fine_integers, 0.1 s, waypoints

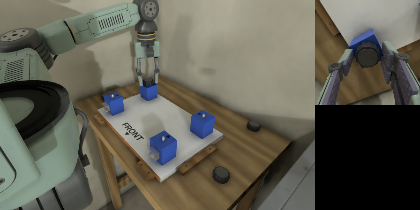R 708 247 100, 0 0 -100, -76 65 0, 47. Base. Camera 214 -207 410, 65 54 -54, 63 -78 -2
70778,24689,10021,13161,-28506,-33,4708,0,0,0

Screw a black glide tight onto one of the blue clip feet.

70776,24760,10069,13371,-28384,-11,5613,-1,25,2
